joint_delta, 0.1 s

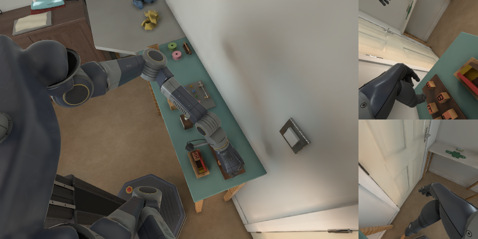R joints -46 27 78 141 -28 -106 33, 346 -329 239, 41 27 -87, 19 -96 -20, 96, tips 15 -12 123, 21 106 124, 4 106 125, -13 107 122, -28 104 102. L joints 23 62 -102 80 64 -32 -35, 498 -56 68, 39 -1 -92, 2 100 -1, 21, tips 16 -22 124, 15 -72 126, 6 -43 74, -10 -40 66, -22 -39 59. Torso joints 690. Base. Camera 281 -225 855, 10 49 -86, 94 -32 -8

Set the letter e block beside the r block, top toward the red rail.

L495497502496481502515500t500500500i500501500m500500500r500500500l500500500 B500500500
